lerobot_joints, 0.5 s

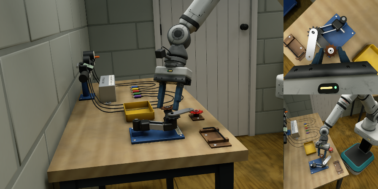R joints 6 39 98 37 27 109, 698 -2 75, 35 24 -90, 57 -82 0, 44. Torso joints 489. Camera 1099 828 352, -35 -91 -25, -93 37 -7
{"j1.pos": 5.7, "j2.pos": 39.4, "j3.pos": 98.1, "j4.pos": 36.7, "j5.pos": 27.3, "j6.pos": 109.1, "grip.pos": 40, "t1.pos": 488.9}

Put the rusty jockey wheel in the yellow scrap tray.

{"j1.pos": 10.6, "j2.pos": 38.4, "j3.pos": 95.7, "j4.pos": 33.9, "j5.pos": 28.5, "j6.pos": 114.0, "grip.pos": 31, "t1.pos": 488.9}
